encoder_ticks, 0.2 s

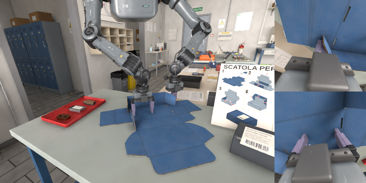R joints 35 10 -71 56 -56 -44 111, 405 -52 15, 0 0 -100, 2 -100 0, 94. L joints 32 33 -78 82 -55 -41 122, 335 167 23, 0 0 -100, 2 -100 0, 0. Torso joints 644. Base. Camera 1039 -203 377, -92 18 -35, 20 98 -4
2448,2157,1240,2684,1414,1543,3313,94,2412,2419,1156,2983,1427,1576,3431,0,644,0,0,2048

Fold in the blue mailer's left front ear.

2446,2153,1230,2665,1437,1553,3296,94,2432,2346,1169,2909,1406,1573,3431,0,643,0,0,2048
